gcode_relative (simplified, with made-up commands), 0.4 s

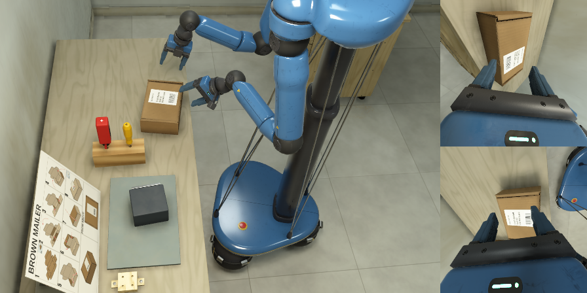R 489 -101 188, 30 4 -95, -95 -12 -30, 70. L 394 31 151, 78 -9 -62, 62 -7 78, 70. Base. Camera 184 1304 1463, 3 -62 -78, -99 -14 7

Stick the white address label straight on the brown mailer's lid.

M2
